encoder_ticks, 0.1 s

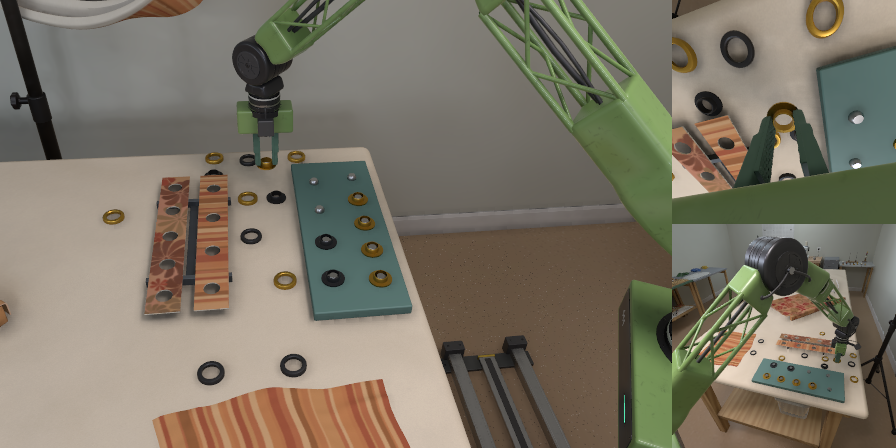R joints 12 46 88 0 45 51, 932 -184 50, 0 0 -100, -89 -46 0, 25. Torso joints 666. Base. Camera 436 830 784, 24 -74 -62, -94 -34 4
2184,2573,3053,2046,2563,2623,25,666,0,0,2048

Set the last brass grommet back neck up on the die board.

2204,2541,3120,2049,2533,2601,16,666,0,0,2048
